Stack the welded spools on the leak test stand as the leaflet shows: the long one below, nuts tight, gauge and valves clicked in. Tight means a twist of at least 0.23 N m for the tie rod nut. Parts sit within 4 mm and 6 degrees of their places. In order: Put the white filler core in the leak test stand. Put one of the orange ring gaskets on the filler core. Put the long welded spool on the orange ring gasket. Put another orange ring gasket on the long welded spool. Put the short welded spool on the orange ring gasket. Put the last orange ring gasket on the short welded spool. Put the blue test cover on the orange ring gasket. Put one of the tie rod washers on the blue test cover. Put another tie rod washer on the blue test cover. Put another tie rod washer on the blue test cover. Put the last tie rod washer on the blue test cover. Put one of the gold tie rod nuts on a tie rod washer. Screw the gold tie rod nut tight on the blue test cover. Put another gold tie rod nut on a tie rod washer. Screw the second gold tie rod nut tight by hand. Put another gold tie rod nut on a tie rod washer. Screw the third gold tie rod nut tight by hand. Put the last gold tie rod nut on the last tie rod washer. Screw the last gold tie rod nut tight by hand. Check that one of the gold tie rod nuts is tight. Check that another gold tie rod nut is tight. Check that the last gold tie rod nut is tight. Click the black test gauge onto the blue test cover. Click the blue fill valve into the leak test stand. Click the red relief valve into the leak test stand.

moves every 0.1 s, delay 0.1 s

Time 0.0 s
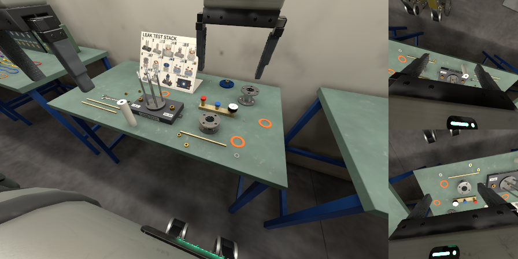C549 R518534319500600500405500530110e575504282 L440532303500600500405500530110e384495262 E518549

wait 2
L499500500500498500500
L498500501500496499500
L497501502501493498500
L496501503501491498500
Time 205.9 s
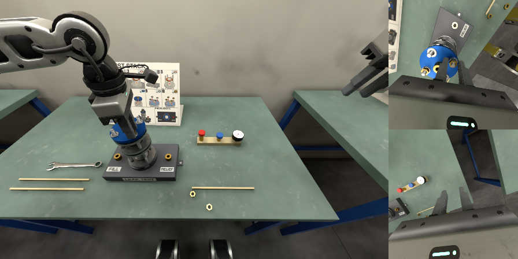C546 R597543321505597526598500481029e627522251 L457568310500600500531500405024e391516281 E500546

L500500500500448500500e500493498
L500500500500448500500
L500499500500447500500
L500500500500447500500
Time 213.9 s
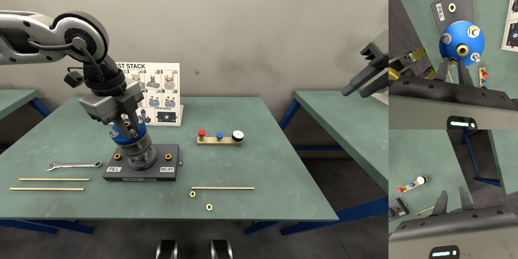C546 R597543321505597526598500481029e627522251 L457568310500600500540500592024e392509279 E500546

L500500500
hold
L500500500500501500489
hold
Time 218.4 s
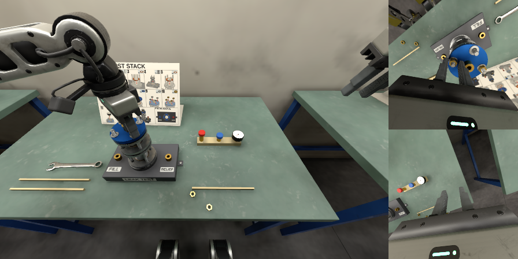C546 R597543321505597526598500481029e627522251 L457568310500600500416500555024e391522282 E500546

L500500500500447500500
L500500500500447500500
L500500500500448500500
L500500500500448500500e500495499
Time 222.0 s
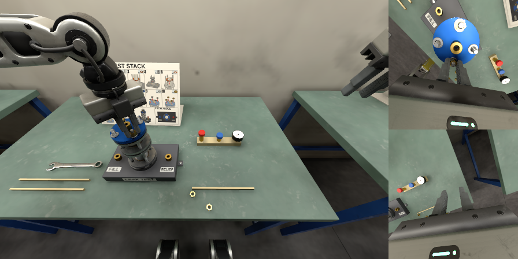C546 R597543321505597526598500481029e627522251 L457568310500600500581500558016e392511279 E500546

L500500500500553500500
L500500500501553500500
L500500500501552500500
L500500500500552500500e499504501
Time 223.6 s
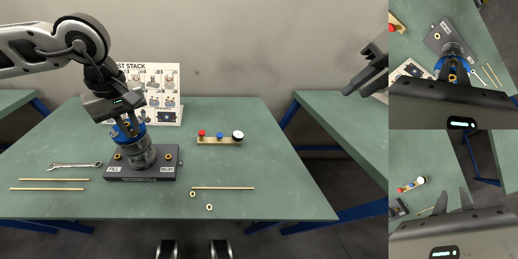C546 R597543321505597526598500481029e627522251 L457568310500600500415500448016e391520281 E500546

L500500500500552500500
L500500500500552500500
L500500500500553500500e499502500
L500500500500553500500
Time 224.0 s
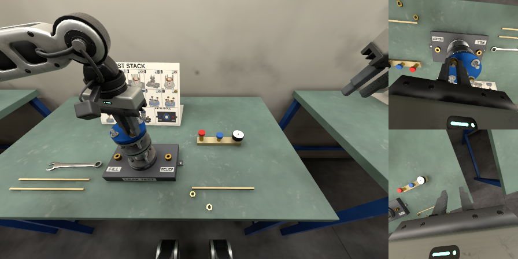C546 R597543321505597526598500481029e627522251 L457568310500600500403500525016e391522282 E500546

L500500500500551500500
L500500500500534500500
L500500500500513500500
L500500500500503500500
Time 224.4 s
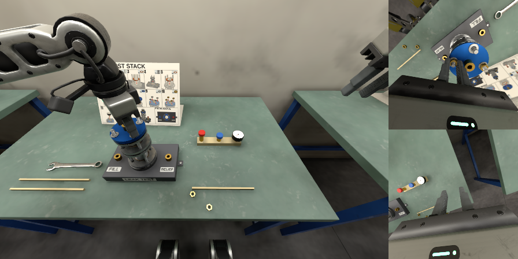C546 R597543321505597526598500481029e627522251 L457568310500600500435500576016e391523282 E500546

hold
L500500500500500500515
L500500500500500500508
L500500500500498500500
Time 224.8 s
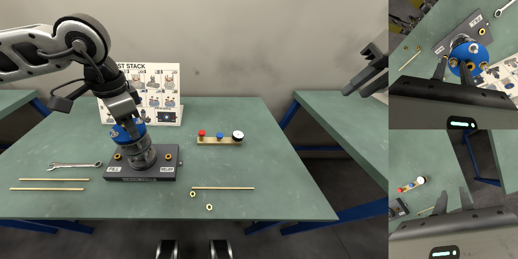C546 R597543321505597526598500481029e627522251 L457568310500600500436500577024e391523282 E500546

L500500500500482500500
L500500500500461500500e500495499
L500500500500450500500
L500500500500447500500
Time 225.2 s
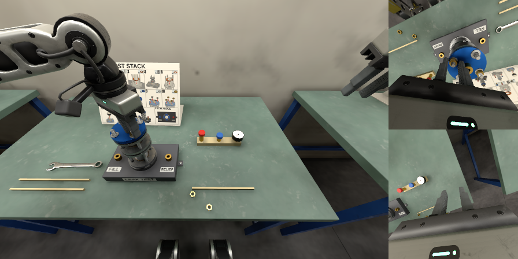C546 R597543321505597526598500481029e627522251 L457568310500600500411500546024e391522282 E500546

L500500500500447500500e500495499
L500500500500448500500
L500500500500448500500
L500500500500447500500e500496499
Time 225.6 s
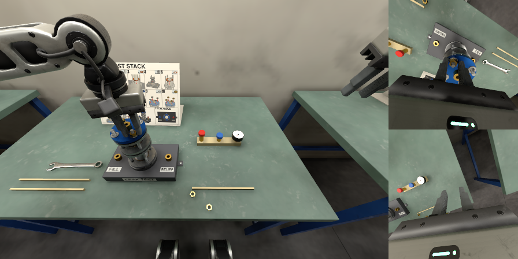C546 R597543321505597526598500481029e627522251 L457569310500600500405500468024e391520282 E500546

L500500500500447500500
L500500500500447499500
L500500500500448499500e499493497
L500500500500448500500
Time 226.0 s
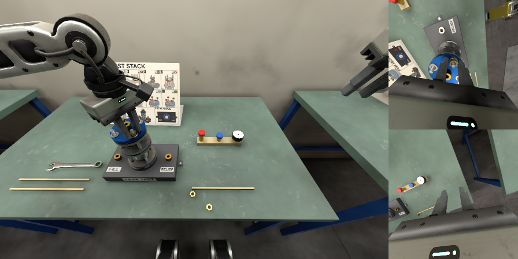C546 R597543321505597526598500481029e628522251 L457569310501600500467500406024e391518281 E500546

L500500500500447500500
L500500500500447500500
L500500500500448500500
L500500500500448500500e501494499
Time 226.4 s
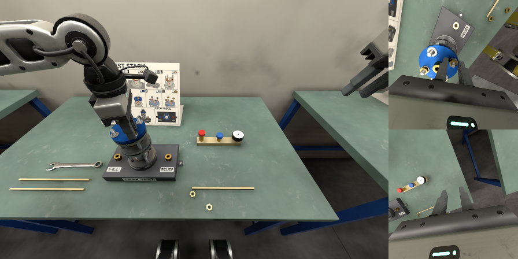C546 R597543321505597526598500481029e627522251 L457568310500600500536500407024e391517281 E500546

L500500500500447500500
L500500500500447500500
L500500500499448500500
L500500500500448500500e502493499
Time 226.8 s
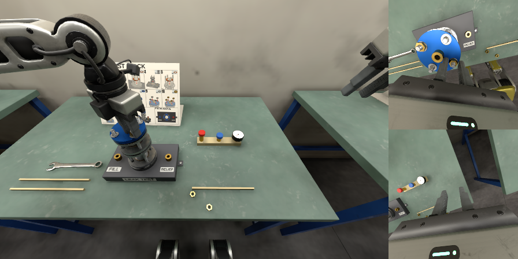C546 R597543321505597526598500481029e627522251 L457569310500600500592500461024e391515280 E500546

L500500500500447500500
L500500500500447500500
L500500500500447500500
L500500500500448500500e501492498
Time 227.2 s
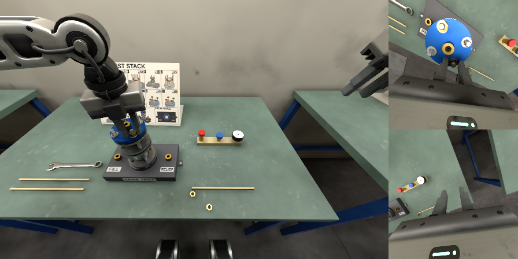C546 R597543321505597526598500481029e627522251 L457568310500600500587500549024e392512280 E500546

L500500500500448500500
L500499500500449500500
L500500500500465500500
hold
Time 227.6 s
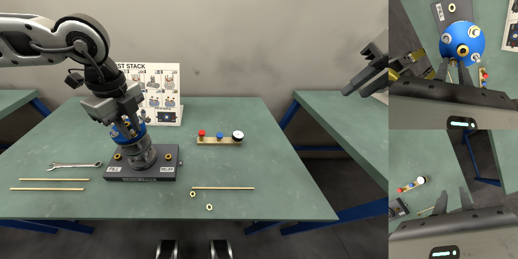C546 R597543321505597526598500481029e627522251 L457568310500600500539500592024e392510279 E500546

L500500500500498500500
L500500500500500500476
hold
hold
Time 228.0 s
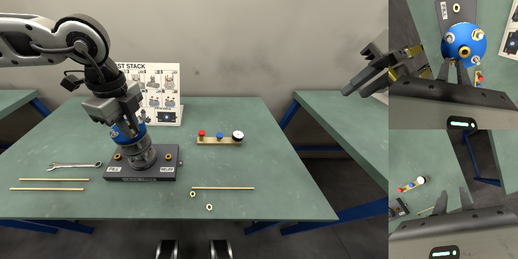C546 R597543321505597526598500481029e627522251 L457569310500600500534500594016e392510279 E500546

hold
L500500500500501500500
L500500500500518500500
L500500500500539500500
L500500500500550500500e500503501
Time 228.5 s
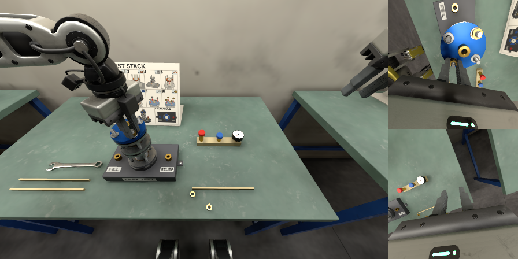C546 R597543321505597526598500481029e627522251 L457568310500600500545500590016e392510279 E500546

L500500500500552500500
L500500500500552500500
L500500500500552500500
L500500500500553500500e500504501
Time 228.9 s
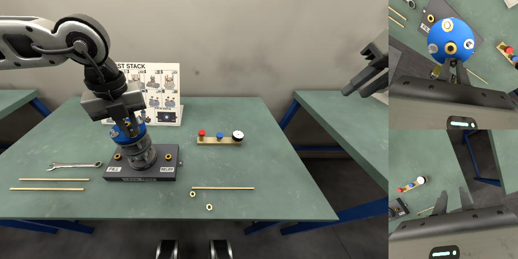C546 R597543321505597526598500481029e627522251 L457569310500600500595500533016e392512280 E500546

L500500500500553500500
L500500500500552500500
L500500500500552500500
L500500500500552500500e500503501
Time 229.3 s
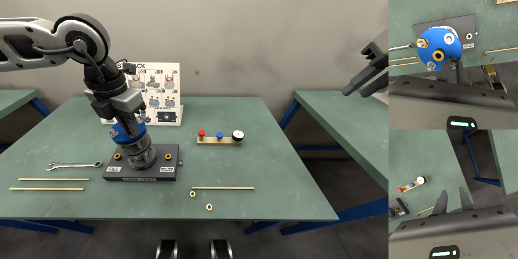C546 R597543321505597526598500481029e627522251 L457568310500600500589500455016e391515280 E500546

L500500500500552500500
L500500500500553500500
L500500500500553500500
L500500500500552500500e499502500
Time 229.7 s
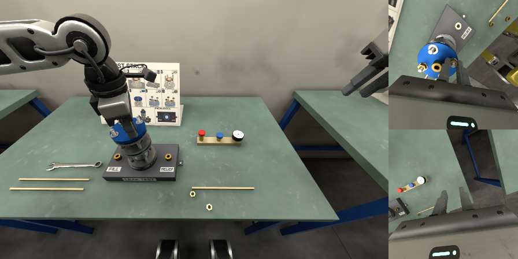C546 R597543321505597526598500481029e627522251 L457568310500600500529500404016e391517281 E500546

L500500500500552500500
L500500500500552500500
L500500500500551499500
L500500500500535499500
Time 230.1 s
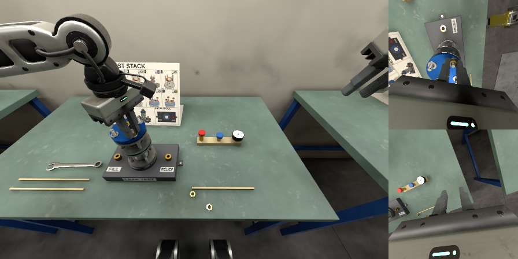C546 R597543321505597526598500481029e627522251 L457568310500600500452500412016e391519281 E500546

L500500500500514500500
hold
hold
L500500500500506500500
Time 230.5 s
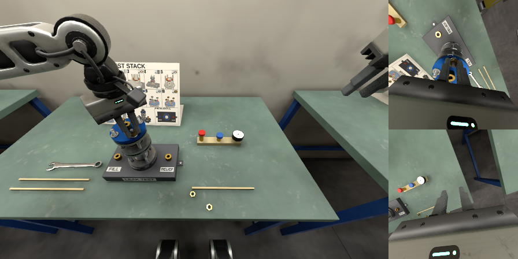C546 R597543321505597526598500481029e627522251 L457568310500600500427500431016e391520281 E500546

L500500500500512500500e501497500
L500500500500514500500
L500500500500513500500
L500500500500513500500
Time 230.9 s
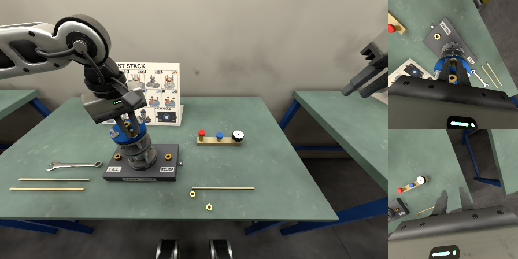C546 R597543321505597526598500481029e627522251 L457569310500600500417500444016e391520281 E500546

L500500500500514500500
L500500500500514500500
L500500500500514500500
L500500500500514500500
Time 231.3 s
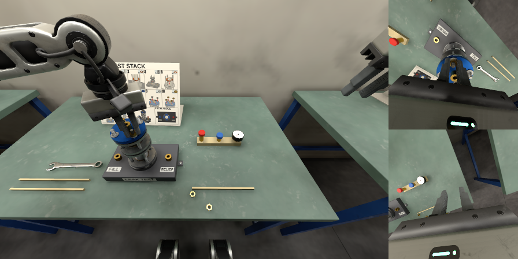C546 R597543321505597526598500481029e627522251 L457569310500600500408500462016e391520282 E500546

L500500500500514500500
L500500500500514500500
L500500500500514500500
L500500500500511500500
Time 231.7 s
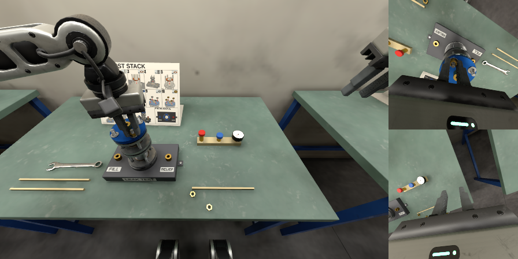C546 R597543321505597526598500481029e627522251 L457569310500600500402500481016e391521282 E500546

L500500500500507500500
L500500500500506500500
L500500500500506500500
L500500500500506500500
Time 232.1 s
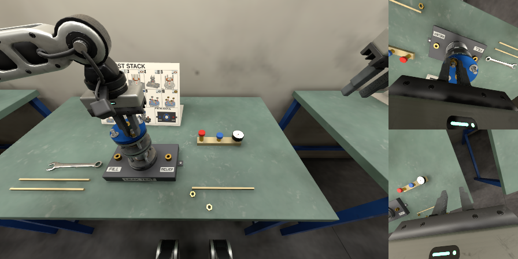C546 R597543321505597526598500481029e627522251 L457569310500600500400500491016e391521282 E500546

L500500500500506500500
L500500500500509500500
L500500500500512500500
L500500500500500500500
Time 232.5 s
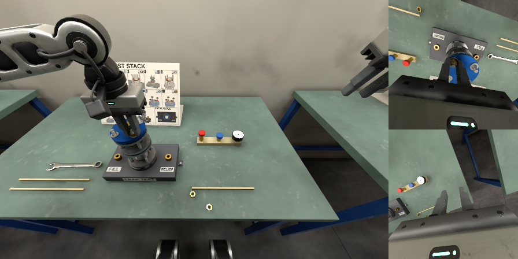C546 R597543321505597526598500481029e627522251 L457569310500600500400500502016e391522282 E500546

hold
hold
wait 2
L500500500500500500500
L500500500500505500500
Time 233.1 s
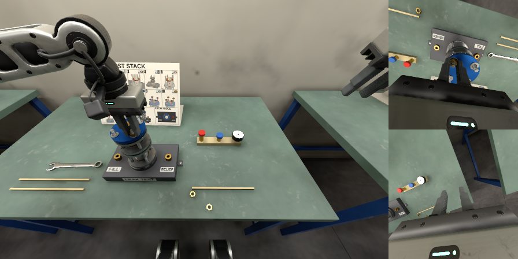C546 R597543321505597526598500481029e627522251 L457569310500600500400500500016e391522282 E500546

L500500500500510500500
L500500500500513500500
L500500500500514500500
L500500500500510500500
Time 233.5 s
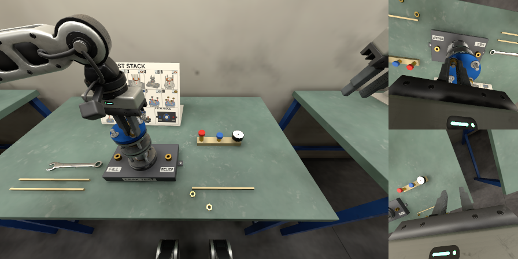C546 R597543321505597526598500481029e627522251 L457569310500600500401500511016e391522282 E500546

hold
hold
hold
hold
L500500500500502500515
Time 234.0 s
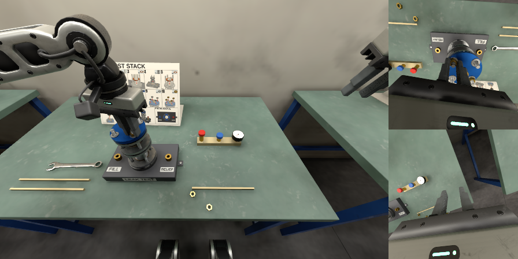C546 R597543321505597526598500481029e627522251 L457569310500600500402500518016e391522282 E500546

L500500500500501500510
L500500500500501500500
hold
hold
